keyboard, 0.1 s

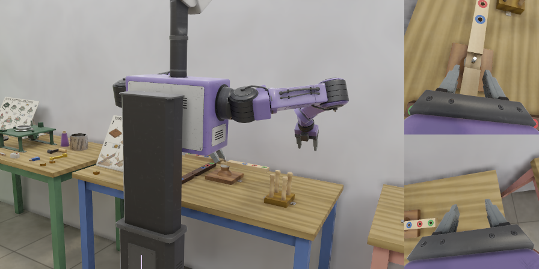R 493 410 1655, 26 82 51, 89 0 -47, 61. L 102 537 1849, 51 81 -29, -50 0 -87, 54. Base. Camera 636, 1 22 98, 100 -3 0

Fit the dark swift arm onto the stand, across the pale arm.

L> a2 r3 w1
